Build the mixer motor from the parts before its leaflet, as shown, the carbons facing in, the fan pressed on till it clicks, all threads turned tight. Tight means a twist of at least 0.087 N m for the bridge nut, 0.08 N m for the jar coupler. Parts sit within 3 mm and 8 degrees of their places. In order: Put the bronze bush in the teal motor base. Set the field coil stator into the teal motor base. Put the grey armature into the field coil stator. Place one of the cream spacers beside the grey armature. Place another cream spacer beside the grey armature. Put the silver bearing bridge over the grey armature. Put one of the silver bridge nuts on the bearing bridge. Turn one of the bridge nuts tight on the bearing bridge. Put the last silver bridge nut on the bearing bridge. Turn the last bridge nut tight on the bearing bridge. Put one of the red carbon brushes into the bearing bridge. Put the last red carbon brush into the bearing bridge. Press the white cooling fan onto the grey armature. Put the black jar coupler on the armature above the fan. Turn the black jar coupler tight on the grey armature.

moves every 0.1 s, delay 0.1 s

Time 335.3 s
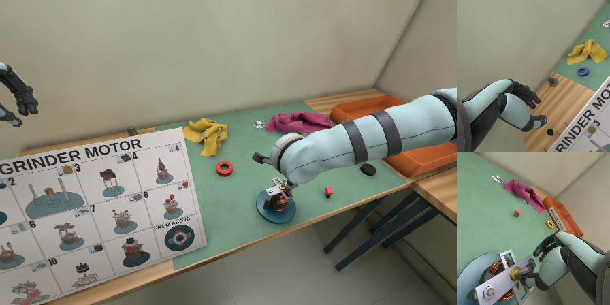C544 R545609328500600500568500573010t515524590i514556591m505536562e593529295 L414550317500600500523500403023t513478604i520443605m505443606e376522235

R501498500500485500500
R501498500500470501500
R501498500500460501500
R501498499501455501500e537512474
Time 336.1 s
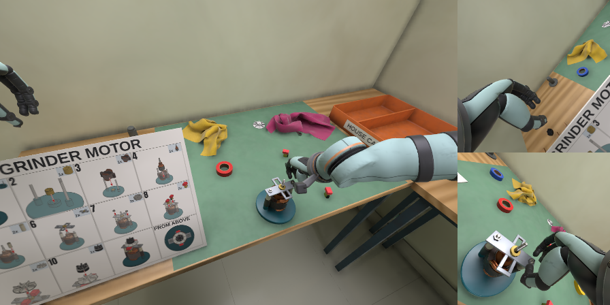C544 R545609329502600499461501592010t515524590i514556591m505536562e616536278 L414550317500600500523500403023t513478604i520443605m505443606e375522235

R500498500500455502500
R500498501500460502500
R499498501500462501500
R499498500500462501500
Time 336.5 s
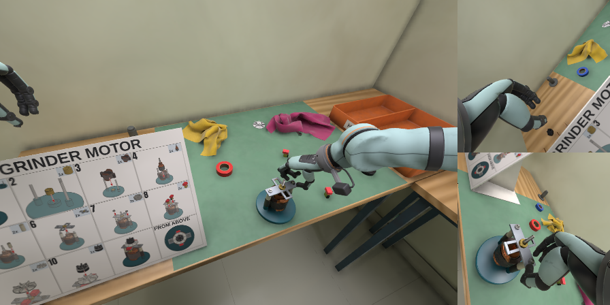C544 R545609329501600500417501556010t515524590i514556591m505536562e618536275 L414550317500600500523500403023t513478604i520443605m505443606e375522235

R498498499500469502500
R499498499500485502500
hold
hold
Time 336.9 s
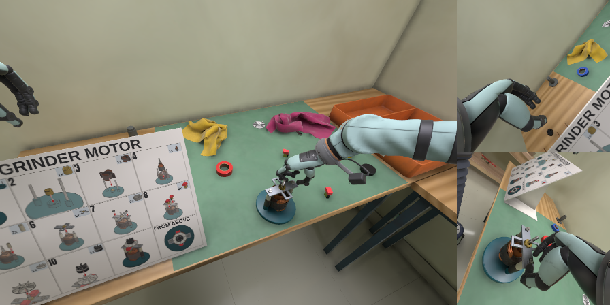C544 R544609329499600500403500524010t515524590i514556591m505536562e617540277 L414550317500600500523500403023t513478604i520443605m505443606e375522235

Ri500498500
Rt500503500i501495500
R500500499
Rt500503500i501495500
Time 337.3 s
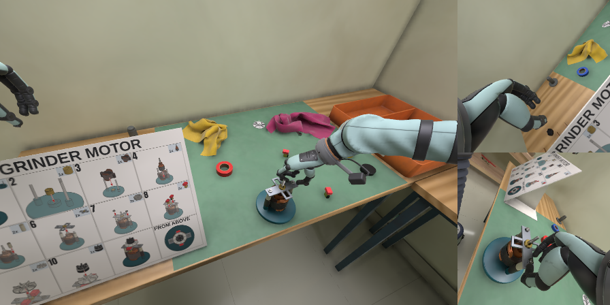C544 R544609329499600500403500524006t515526590i515552591m505536562e617540278 L414550317500600500523500403023t513478604i520443605m505443606e375522235

Rt500503500i500495500
hold
Rt500497500i500495500
Ri501495500
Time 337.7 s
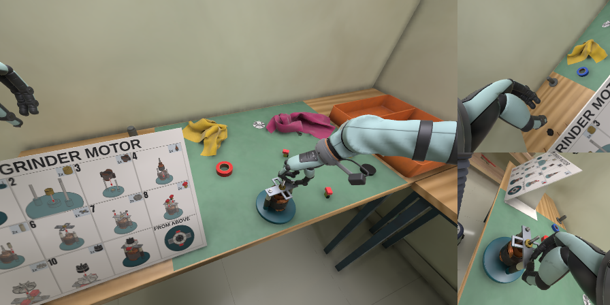C544 R544609329499600500403500524002t515527591i515548592m505536562e617540278 L414550317500600500523500403023t513478604i520443605m505443606e375522235

Rt500501499i500498499
Rt501506498i501497497m500500498
Rt501509496i501495495m500500497
Rt500506498i501496497
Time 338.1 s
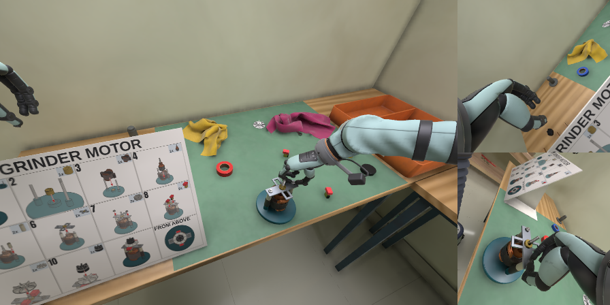C544 R544609329500600500403500524001t515527590i516546591m505536561e617540278 L414550317500600500523500403023t513478604i520443605m505443606e376522235

Rt500506498i501494497m500500497
R500499499
R500500499i501493497m500500497
hold
Rt501506497m500500497
Rt501507497i502492496
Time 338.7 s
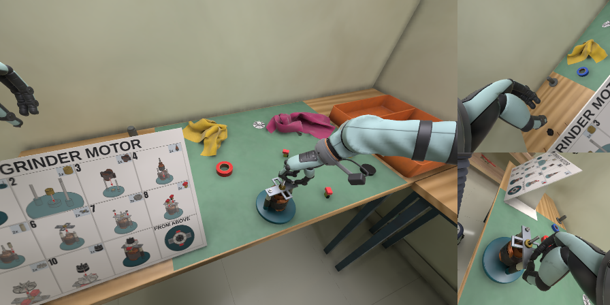C544 R544609329499600500403500524001t515528590i516547591m506536556e617540278 L414550317500600500523500403023t513478604i520443605m505443606e375522235

R500500499500501499500m500500498
R501501499500514499500m500501498
R501500499500529500500
R501500498500536500500
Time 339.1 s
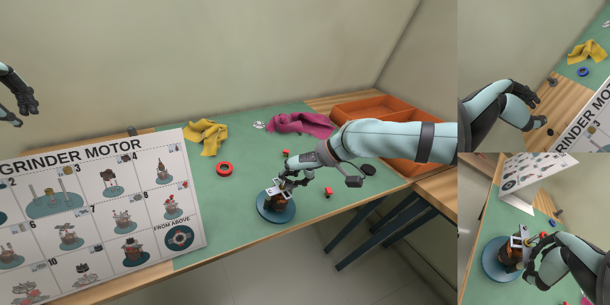C544 R545609329501600500408501539000t515529590i518546591m506537553e617539277 L414550317500600500523500403023t513478604i520443605m505443606e375522235

R501500498500538500500
R501500498500541500500
R501499498501545500500
R501499499501548500500
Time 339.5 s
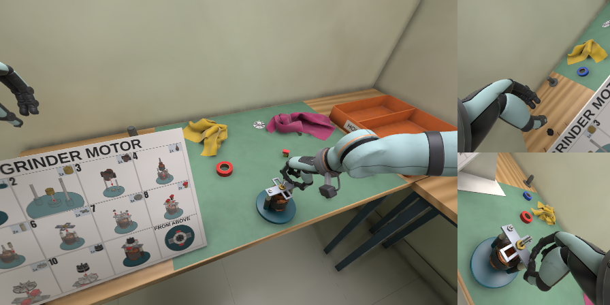C544 R545609329500600499454501589000t513529590i518545591m506537553e617535277 L414550317500600500523500403023t513478604i520443605m505443606e376522235

R501499499501550500500
R501499498501551499500
R500499498501549499500e463493532
R500499498501546499500
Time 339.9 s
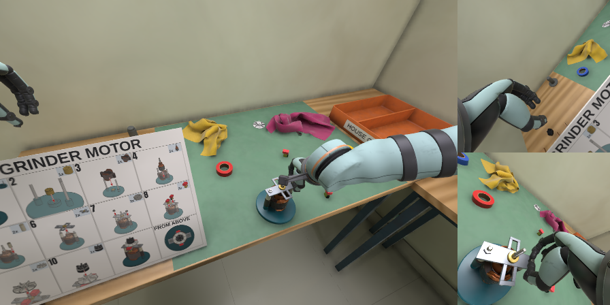C544 R546610329499600500528501596000t514529590i518545591m506537553e606535288 L414551317500600500523500403023t513478604i520443605m505443606e375522235

R500499498500542499500
R500499498500533499500t503507497
R500499499500517498500
hold
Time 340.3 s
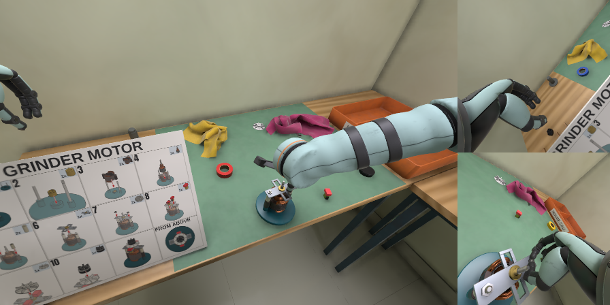C544 R546611329499600501568500574000t514529590i518545591m506537553e595532295 L414552318500600500523500403023t513478604i520443605m505443606e376523235

hold
Rt503506498i499494497
Rt501503499i499498499
R500498499t499500500i501500500
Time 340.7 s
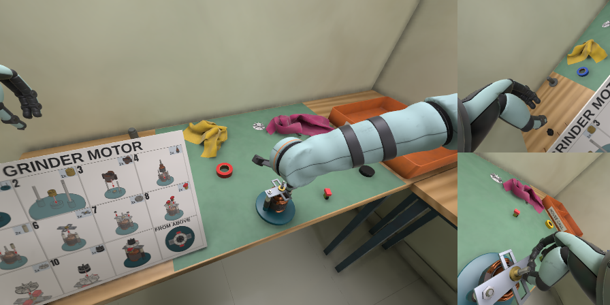C544 R546611329500600500569500573000t514528590i517545591m506537553e593532296 L414552317500600500523500403023t513478604i520443605m505443606e375523235

Rt500499500i501501500
Rt500498500i501501500
Rt500497500i500502500
Rt500495500i501505499
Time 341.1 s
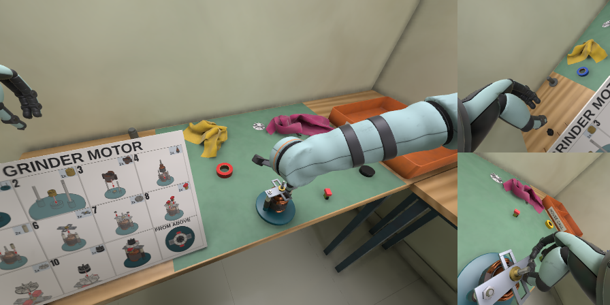C544 R546610329500600500569500573003t514526590i518548592m506537553e593532296 L414552317500600500523500403023t513478604i520443605m505443606e375523235

Rt500494500i499509499m500499504
Rt500498500i498507500m500500505
Rt501501501i497504501m500501506
Rm500500505
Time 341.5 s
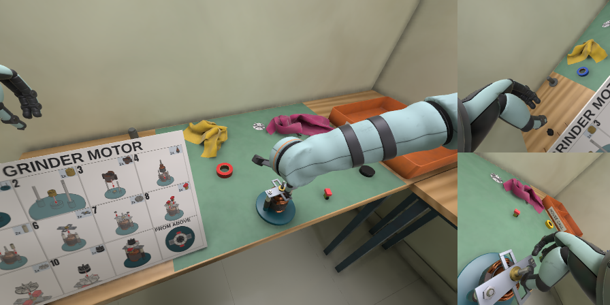C544 R546610329501600500569500573011t514523590i516556591m506537557e593532296 L414552317500600500523500403023t513478604i520443605m505443606e376523235

Rm500500504
R501497499m500499503
Ri499499500
R500498499500499501500
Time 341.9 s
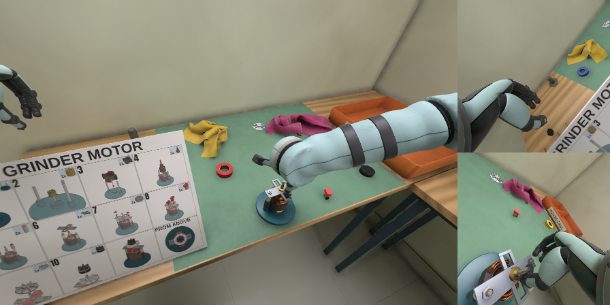C544 R546610329501600500569500573010t514524591i515556592m506536562e593531296 L414552317500600500523500403023t513478604i520443605m505443606e376523235

R500498500500486501500
R501498500500470500500
R502499500500459500500
R501499500500452500500e538511473
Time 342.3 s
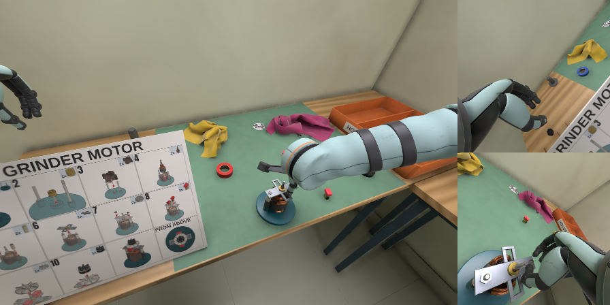C544 R545610329500600499544500590009t514524591i514555592m506536562e600534293 L414552317500600500523500403023t513478604i520443605m505443606e376523235

R501499499500448501500
R500498500500446501500
R500497500501449501500
R500498499501454501500
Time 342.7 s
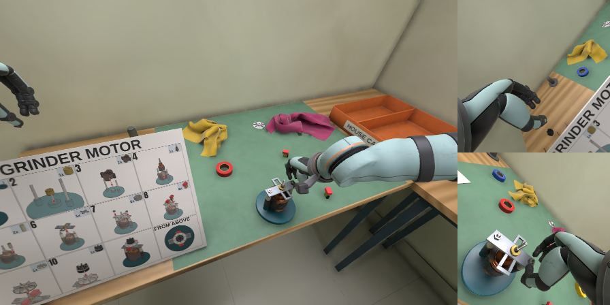C544 R545609329501600499458501591009t514524591i514555592m506536562e617537277 L414550317500600500523500403023t513478604i520443605m505443606e375522235

R499499499500457501500
R499499501500460501500
R500498502500462501500e501513504
R499498500500461501500
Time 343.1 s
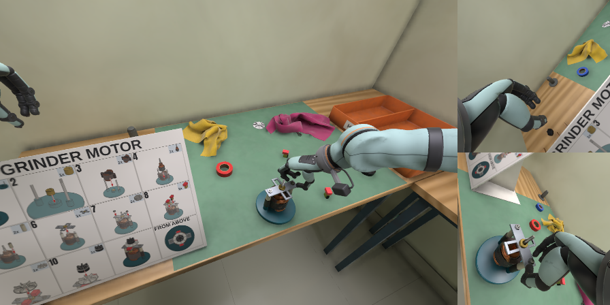C544 R545609329502600500413501550009t514524591i514555592m506536562e618538276 L414551317500600500523500403023t513478604i520443605m505443606e376522235

R499499498500460501500
R499498499500469502500
R499498499500485501500
hold
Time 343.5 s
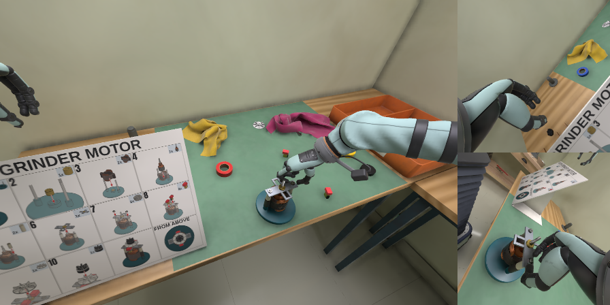C544 R544609329500600500400500509009t514524591i514555592m506536562e617544279 L414550317500600500523500403023t513478604i520443605m505443606e375522235

hold
hold
R500499499t500504500i501495500
R500500499
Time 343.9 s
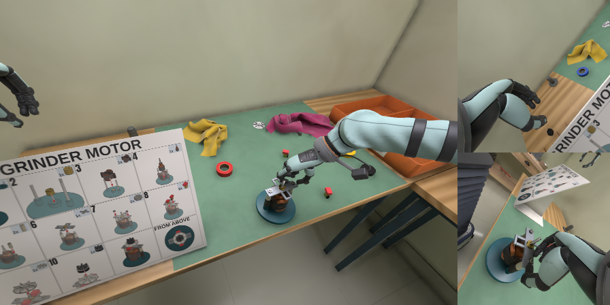C544 R544609329500600500400500508009t514524591i514555592m506536562e617544279 L414550317500600500523500403023t513478604i520443605m505443606e375522235

Ri501494500
Rt500502500i500494500
Ri500494500
Rt500497499i501494499
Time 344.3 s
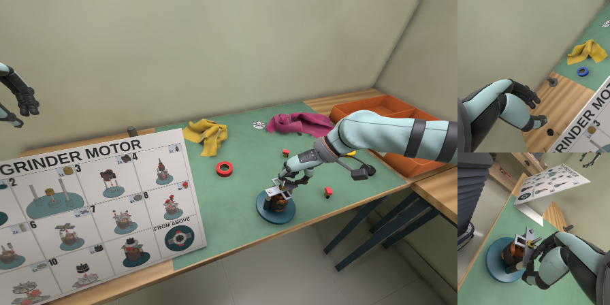C544 R544609329500600500400500508002t515527591i515548592m506536562e617544279 L414550317500600500523500403023t513478604i520443605m505443606e375522235

Rt500500498i500498498
Rt501504497i501496496m500500498
Rt501507497i502494495m500500497
R501499499
Rt500506498i501492496m500500497
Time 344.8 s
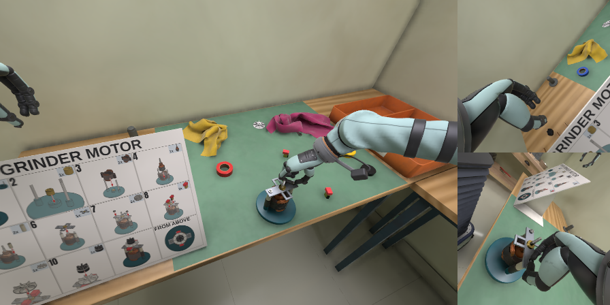C544 R544609329500600500400500508001t515528589i517546591m506536560e617544279 L414550317500600500523500403023t513478604i520443605m505443606e375522235

R501500498t500506498m500500497
R501501499
Rm500500497
hold
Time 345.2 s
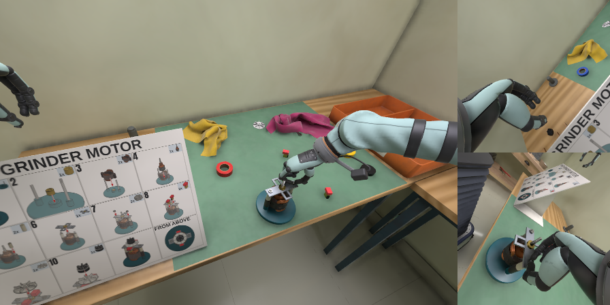C544 R544609329500600501400500508001t514528590i515546592m506536557e617544280 L414550317500600500523500403023t513478604i520443605m505443606e376522235

hold
R501501499500508500500m500501498
R501501500500521500500
R502501500500532500500
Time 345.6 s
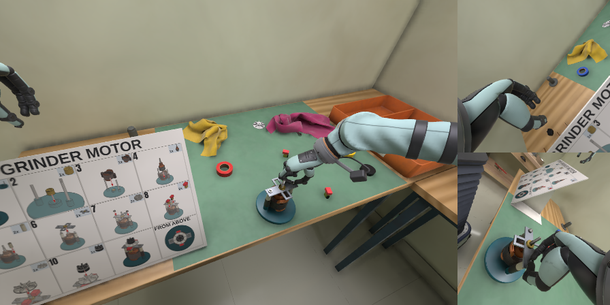C544 R544609329500600500402500518001t514528589i516546592m506537554e617544279 L414551317500600500523500403023t513478604i520443605m505443606e376522235

R503501499500539500500
R502501498500541500500
R501501498500541501500
R501501498500542501500
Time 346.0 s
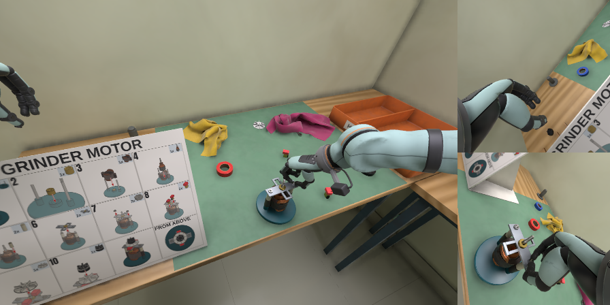C544 R545609329501600500428501569001t514528589i515546592m506537553e619538275 L414551317500600500523500403023t513478604i520443605m505443606e376522235

R501501498500545500500
R501501498501547500500
R501501498501548500500
R500501498501547500500e470497531
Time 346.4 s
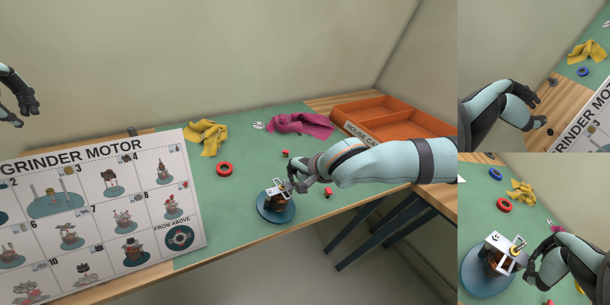C544 R546609329500600499498501600001t514528589i515546592m506537553e613539283 L414551317500600500523500403023t513478604i520443605m505443606e376522235

R500500498501544500500
R500500498500541499500
R500500498500538499500
R500500497500531499500
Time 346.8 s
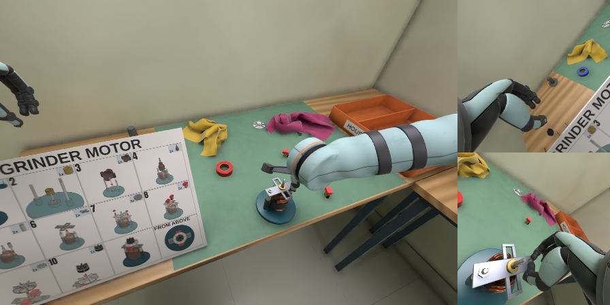C544 R546609328499600500551501586001t514528589i515546592m506537553e603536291 L414550317500600500523500403023t513478604i520443605m505443606e376522235

R500500498500517499500
hold
hold
hold
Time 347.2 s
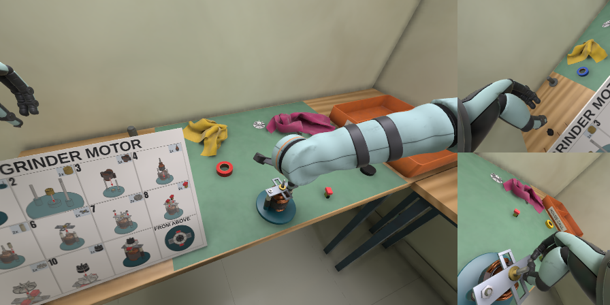C544 R546609328500600500569500573001t514528589i515546592m506537553e596534295 L414550317500600500523500403023t513478604i520443605m505443606e376522235

Rt501504499i501494497
Rt500501500i500499499
Rt500499500i500501500
R500500499t500498500i500502500
Rt500497500i500502500
Rt500497500i500503500
Rt500495500i499509500m500499502
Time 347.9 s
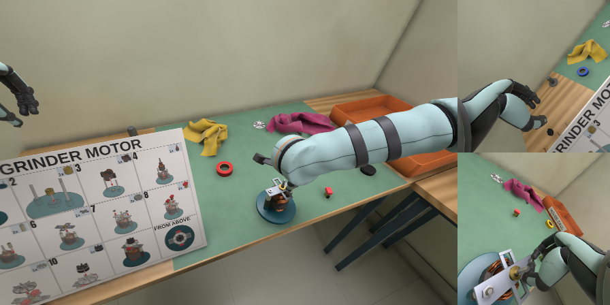C544 R546609328500600500569500573004t514526589i516548591m506537553e595534295 L414550317500600500523500403023t513478604i520443605m505443606e376522235

Rt500497501i498510500m500500505
Rt500499501i498509500m500499506
Rm500500505
R500498499i500499500m500500504
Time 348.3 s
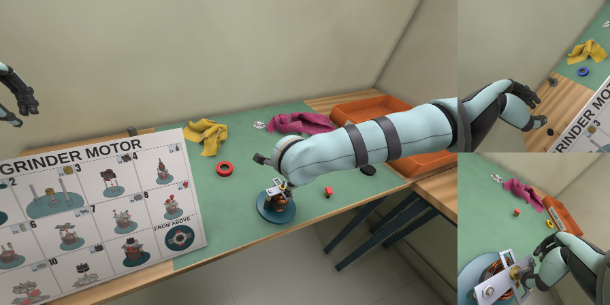C544 R546609328500600500569500573012t514523590i514558591m506537558e595534295 L414550317500600500523500403023t513478604i520443605m505443606e376522235

R500497499i500497500
R501497499m500500502
Ri500498500
R500498499500496500500
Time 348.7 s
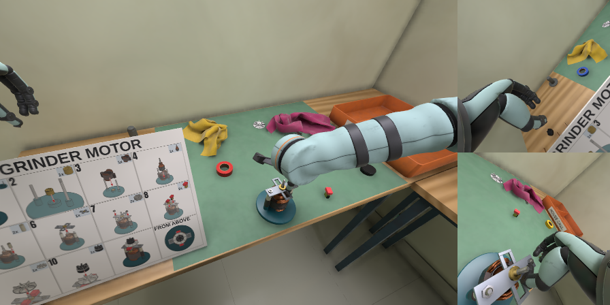C544 R546609328500600500569500573010t514523590i514556591m506537562e595533295 L414550317500600500523500403023t513478604i520443605m505443606e376522235

R500498499500481500500
R500498500500466500500
R501498500500457501500e536511475
R501499500500452501500
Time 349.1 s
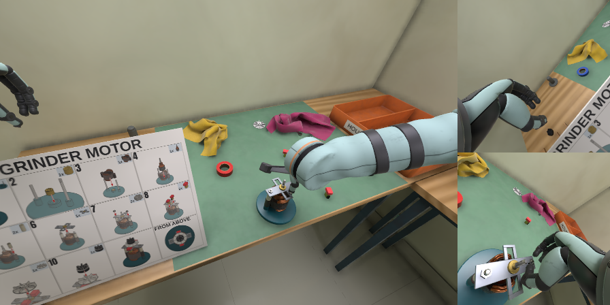C544 R545609328500600499530501595010t514523590i514555591m506537562e606537288 L414550317500600500523500403023t513478604i520443605m505443606e376522235

R500498500501449501500
R500498500501447501500
R500499499500449501500
R499499499500452501500
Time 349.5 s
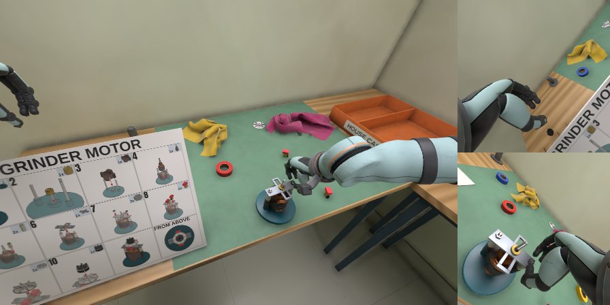C544 R545609328501600499455501589010t514523590i514555591m506537562e618539276 L414550317500600500523500403023t513478604i520443605m505443606e375522235

R499498500500454501500
R499498501500457501500
R499498501501460502500
R498498500500461502500
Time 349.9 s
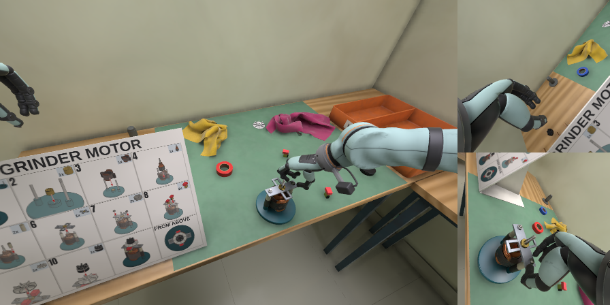C544 R545609328502600500413501549010t514523590i514555591m506537562e619539275 L414550317500600500523500403023t513478604i520443605m505443606e375522235

R498498499500471501500
R499498499500487501500
hold
hold
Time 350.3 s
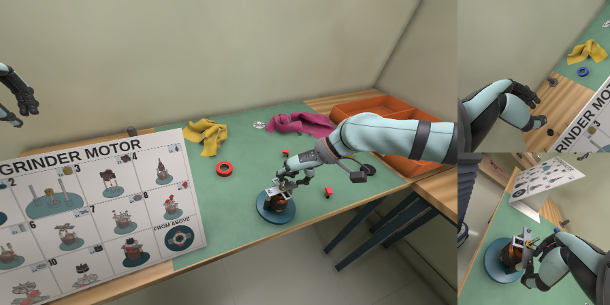C544 R544609328500600500401500517010t514523590i514555591m506537562e618543278 L414550317500600500523500403023t513478604i520443605m505443606e375522235

Rt500502500i500497500
Rt501504500i501495500
R501500499
Rt500503500i500495500
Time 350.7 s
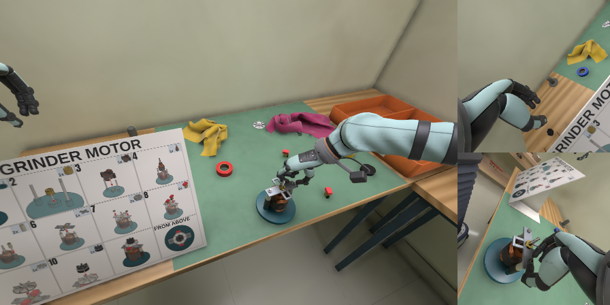C544 R544609328500600500401500517005t515526590i515551591m506537562e618543278 L414550317500600500523500403023t513478604i520443605m505443606e375522235

R500499499i500495500
Rt500502500i501495500
Rt500497500i501495500
Rt500499500i500499500
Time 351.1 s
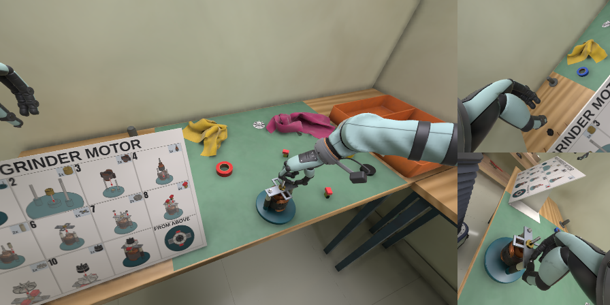C544 R544609328500600500402500517001t515528590i516547592m506537562e618543278 L414550317500600500523500403023t513478604i520443605m505443606e375522235

Rt500503499i500498498m500500499
Rt501507497i501495496m500500497
Rt501507497i501494496
R500500499m500500497
Rt501507497i502492496m500500497
hold
